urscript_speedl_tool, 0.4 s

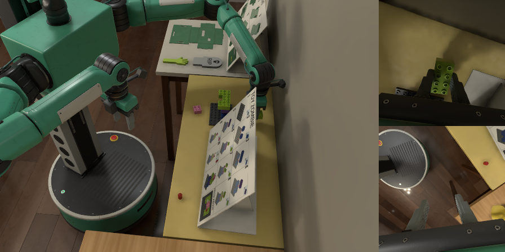R -206 782 703, 1 100 1, 80 0 -61, 51. L 263 1006 947, 1 100 -1, 2 -1 -100, 31. Camera 1061, 0 75 66, 100 0 0

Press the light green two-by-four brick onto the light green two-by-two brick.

speedl(in_tool([0.000, 0.000, 0.000, 0.00, 0.00, 0.00]), a=5) # right
rq_move(138) # right
speedl(in_tool([-0.029, -0.066, -0.065, 0.00, -0.01, -0.69]), a=5) # left
rq_move(254) # left
